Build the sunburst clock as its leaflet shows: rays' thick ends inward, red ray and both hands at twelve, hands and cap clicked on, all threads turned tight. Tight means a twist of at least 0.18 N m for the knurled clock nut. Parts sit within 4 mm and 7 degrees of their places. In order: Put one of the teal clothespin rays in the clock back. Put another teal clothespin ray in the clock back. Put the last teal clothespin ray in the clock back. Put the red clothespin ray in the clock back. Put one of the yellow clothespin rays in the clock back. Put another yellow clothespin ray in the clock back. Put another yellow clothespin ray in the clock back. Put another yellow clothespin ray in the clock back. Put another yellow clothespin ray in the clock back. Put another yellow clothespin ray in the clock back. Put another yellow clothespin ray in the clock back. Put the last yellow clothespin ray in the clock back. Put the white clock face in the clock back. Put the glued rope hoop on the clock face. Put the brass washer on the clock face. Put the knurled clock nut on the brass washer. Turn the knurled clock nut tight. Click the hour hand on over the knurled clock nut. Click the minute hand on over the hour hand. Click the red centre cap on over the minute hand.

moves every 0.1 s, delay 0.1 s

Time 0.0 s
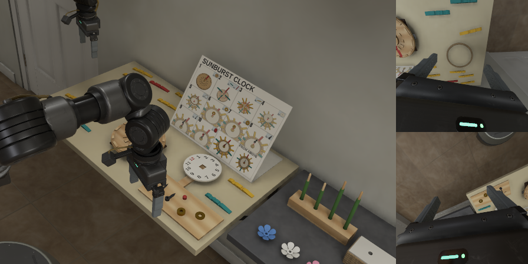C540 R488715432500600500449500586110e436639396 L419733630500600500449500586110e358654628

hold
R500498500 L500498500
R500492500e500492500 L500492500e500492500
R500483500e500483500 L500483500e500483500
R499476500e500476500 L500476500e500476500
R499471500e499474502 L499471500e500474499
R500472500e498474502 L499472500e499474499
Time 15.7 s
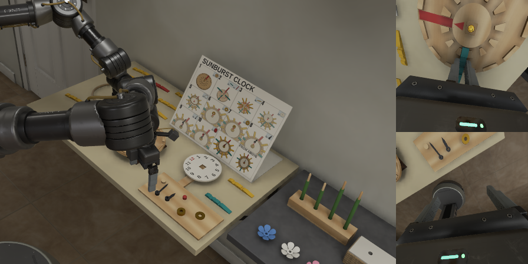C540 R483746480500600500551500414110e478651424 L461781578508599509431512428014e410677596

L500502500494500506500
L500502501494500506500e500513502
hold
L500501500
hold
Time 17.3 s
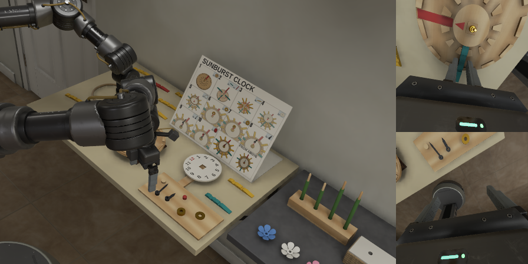C540 R483746480500600500551500414110e478651424 L460779578500600500434500425021e410679597

L482490506500466500500
L477496507499459500500
L476500508499456500500
L477500508500455500503
L476501507500455501500
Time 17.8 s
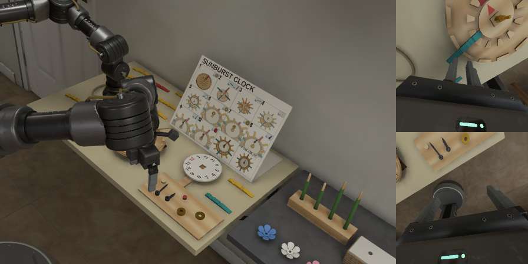C540 R483746480500600500551500414110e478651424 L450775582501600500491500400021e403679608

L476500507500455501500e486506520
L476500508500455500500e486498519
L477500508500455500500e487496518
L476500508500455500500e485502518
Re500499500 L476500507500455501500e485506518
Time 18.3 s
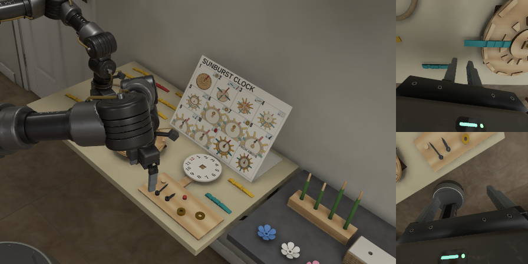C540 R483745480500600500551500414110e478651424 L439775585501600500563500422024e396681618

L476500507500455500500e485500516
L477500508500455500503e486496515
L476500508500455500500e485500516
L476500507499455500500e484500516
Re500498501 L477500508499455500500e486495513
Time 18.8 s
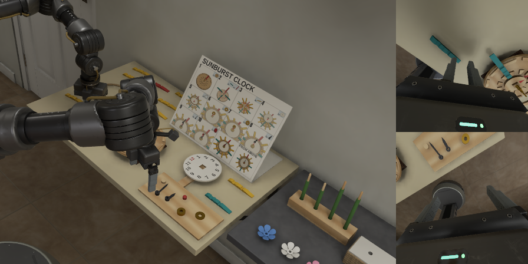C540 R483745480500600500551500414110e478652424 L427775588501600500599499488027e388681626

L476501508500455501500e486497513
L477502507500455501500e486501513
L478507507500458500500
L481516506500464500500
L486523504500475500500
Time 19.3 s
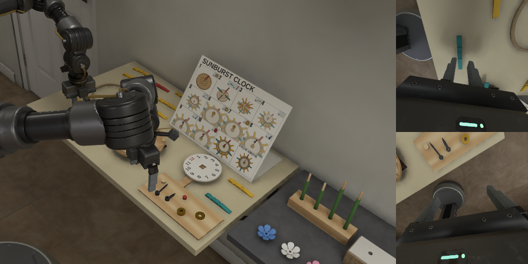C540 R483745480500600500551500414110e478651424 L416777592501600500581499559027e381681633

L494525502500487500500
L498519501
L500510500500499500500
L500502500
hold
